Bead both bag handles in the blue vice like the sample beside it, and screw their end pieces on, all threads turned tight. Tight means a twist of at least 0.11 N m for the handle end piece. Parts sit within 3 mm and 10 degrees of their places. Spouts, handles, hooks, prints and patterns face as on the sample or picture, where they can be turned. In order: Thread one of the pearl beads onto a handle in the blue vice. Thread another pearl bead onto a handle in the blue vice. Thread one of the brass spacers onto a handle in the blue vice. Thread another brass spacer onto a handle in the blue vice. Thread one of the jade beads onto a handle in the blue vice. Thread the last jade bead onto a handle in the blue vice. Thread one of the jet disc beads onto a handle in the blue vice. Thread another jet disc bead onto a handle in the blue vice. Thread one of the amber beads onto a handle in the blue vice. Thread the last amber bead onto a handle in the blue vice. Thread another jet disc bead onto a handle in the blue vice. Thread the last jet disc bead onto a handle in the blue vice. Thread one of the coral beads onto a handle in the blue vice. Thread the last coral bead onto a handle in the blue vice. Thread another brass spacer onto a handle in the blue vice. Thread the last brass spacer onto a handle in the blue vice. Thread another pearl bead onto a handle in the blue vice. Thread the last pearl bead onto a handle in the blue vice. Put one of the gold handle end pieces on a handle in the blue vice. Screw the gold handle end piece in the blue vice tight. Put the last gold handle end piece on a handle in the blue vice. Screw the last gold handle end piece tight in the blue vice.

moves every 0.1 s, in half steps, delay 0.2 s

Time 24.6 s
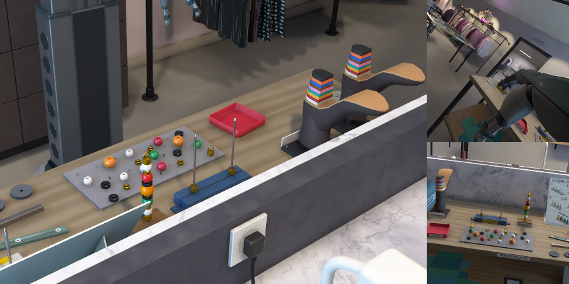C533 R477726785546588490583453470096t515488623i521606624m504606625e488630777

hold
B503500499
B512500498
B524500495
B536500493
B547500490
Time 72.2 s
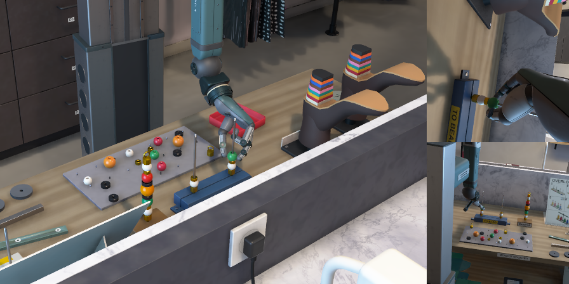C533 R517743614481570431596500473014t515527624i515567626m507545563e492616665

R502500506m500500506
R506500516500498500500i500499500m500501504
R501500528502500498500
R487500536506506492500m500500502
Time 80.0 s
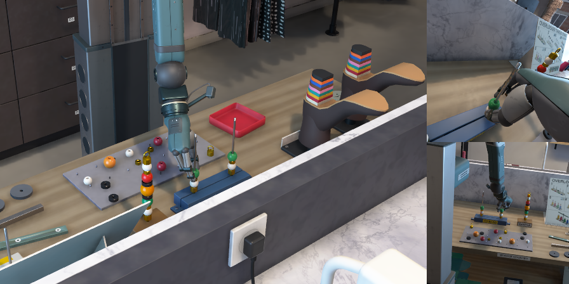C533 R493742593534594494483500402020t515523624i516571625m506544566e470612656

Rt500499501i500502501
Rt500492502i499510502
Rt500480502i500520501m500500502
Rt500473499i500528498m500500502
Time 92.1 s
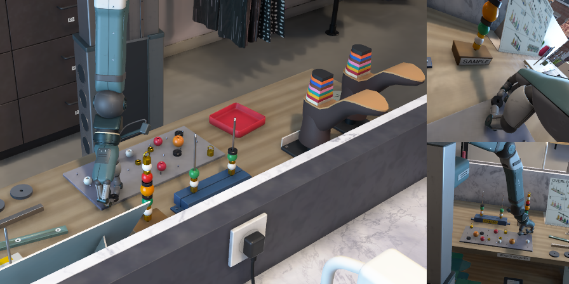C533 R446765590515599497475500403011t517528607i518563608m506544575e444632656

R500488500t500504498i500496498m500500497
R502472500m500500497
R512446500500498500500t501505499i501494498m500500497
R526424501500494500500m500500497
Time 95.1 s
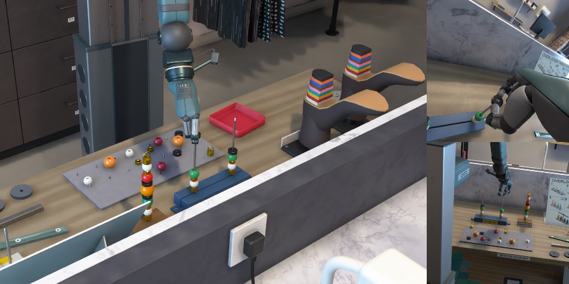C533 R494722593517599501504500400009t518530606i518563608m506545563e470592658

R498530502499524480500
R498534502498522482500
R500540502498514486500
R500554502498508494500
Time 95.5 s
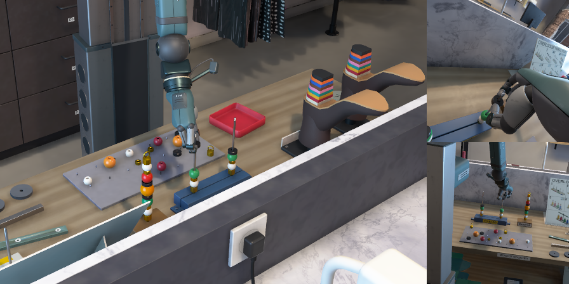C533 R494728593530595497488500401009t518530606i518563608m506545563e470598657

R500562500
R498552500
R498532502t500503499i501495498
R500516500t500501499i500498499
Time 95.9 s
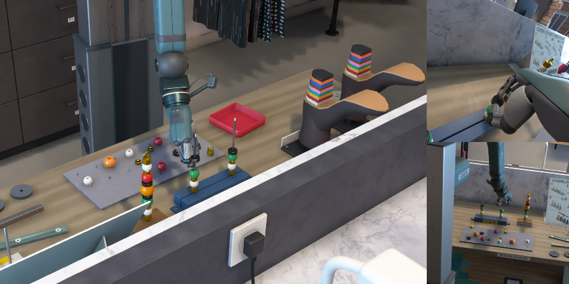C533 R494739593534594495483501401009t517530606i518563608m506545563e470610656

Rt500499500i500501500
R500502500500500500500t500496501i500503500
Rt499494501i499504500
Rt499492500i499508499m500499505
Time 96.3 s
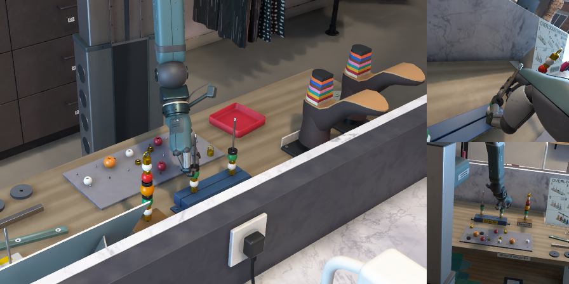C533 R494742593534594494483500401010t518530606i518564608m506545563e470612656

Rt499496499i499506499m500499506
Rm500500506
Rt500500501i499501502
Rt501495509i498507511m500500502
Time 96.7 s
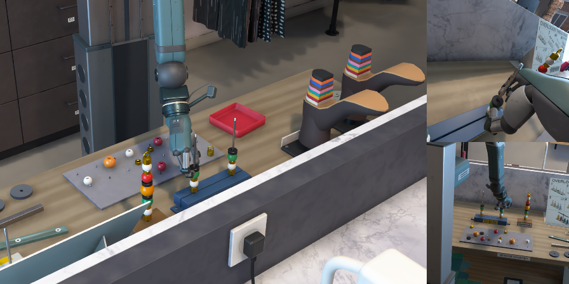C533 R494742593534594494483500401021t516522606i517572607m506544568e470612656

Rt503483516i498520516m500500503
Rt499472515i499526513m500499503
Rt500473507i501520505m500500503
Rt497483500m500500502
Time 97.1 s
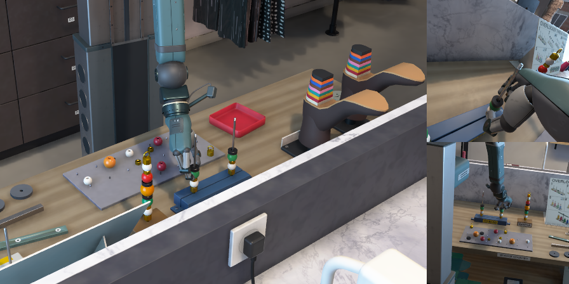C533 R494742593534594494483500401033t518515616i514582620m506544571e470612656

Ri501506499
hold
hold
R490500502500502500500
R478500507500504500500t500510501i500490502
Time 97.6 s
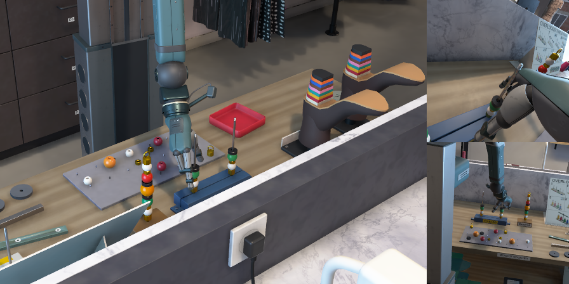C533 R494742593534594494483500401072t515488623i515605624m506544574e470612656

R472500517500506500500t500516502i500483502
R469502533498506498500t500514501i500485501
R470506557498508496500t500511500i500489500
R474510579496510492500t500510500i500489500
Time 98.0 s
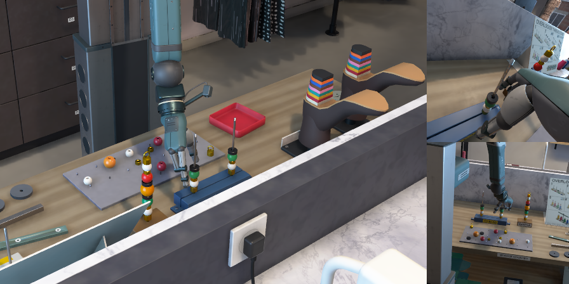C533 R490742596534594493480500402053t515500625i516592626m506544574e467610655

R477510593494512488500t500511500i500489500
R479510599494514486500t500510500i500490500
R479512601494514484500t500508500i500495500
R481514604494514484500t500499499i500497499
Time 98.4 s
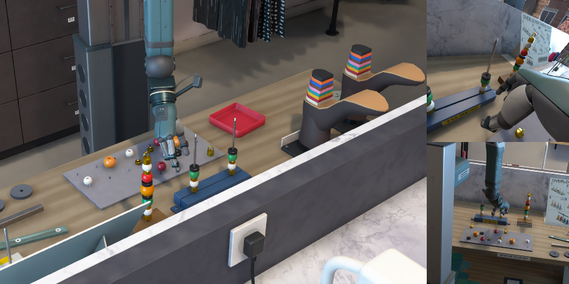C533 R484744613540591487472499404033t515513625i516578626m506544574e467611655

R483514604494514482500t500504499i500492499m500500498
R483512604494514482500t500500499i500498500m500499500
R483512602494514482500t500505500i500496500m500500499
R483512600494512484500t500501500i500504500m500500501
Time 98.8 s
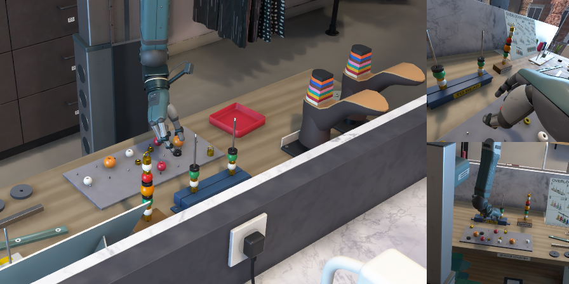C533 R480746634549585479462499408025t515518624i516571625m506544573e467619655

R483512592494508486500
R486510578496506490500
R488508556498504494500
R493506534498502496500
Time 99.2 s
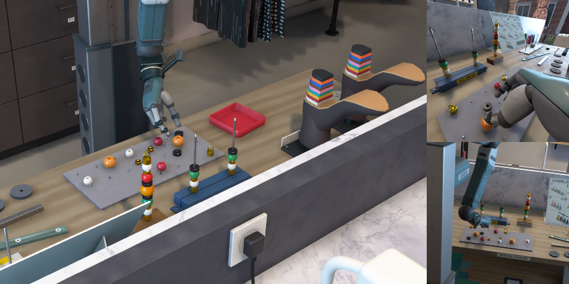C533 R477748652555579472455499411024t515520624i516573625m506544574e466629657

R498504516500502498500
R500500504
R500500500
hold
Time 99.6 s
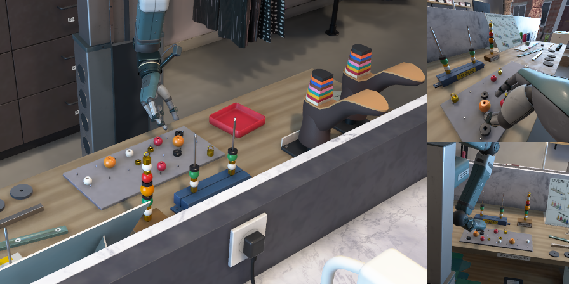C533 R475749660557576470453500412025t515519624i516575625m506544574e466635658

R502502498
R506508490500498500500
R515516480500496500500
R523530471500494500500
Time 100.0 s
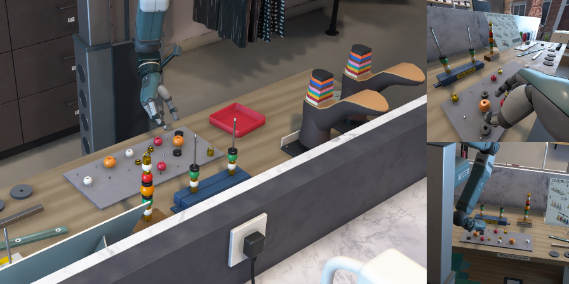C533 R476750659557576470453500411025t515519624i516575625m506544574e467635658

R525540465500494500500t500504500i500496500
R519540473
R508530486500498500500t500504500
R502516496t500503500i500496500
